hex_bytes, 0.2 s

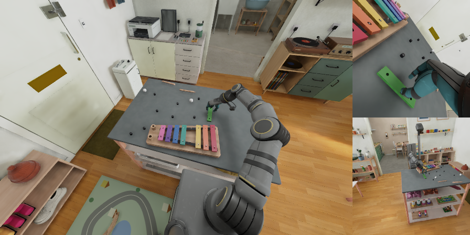R 231 614 533, 1 100 7, -97 -1 25, 18, tips 13 18 104, 12 61 106, 5 36 62. Base. Head 15 52. Camera 664, -1 79 61, 100 1 0

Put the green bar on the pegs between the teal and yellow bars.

7F88028068117EB801C8D800800800800800800800800800800800800800800
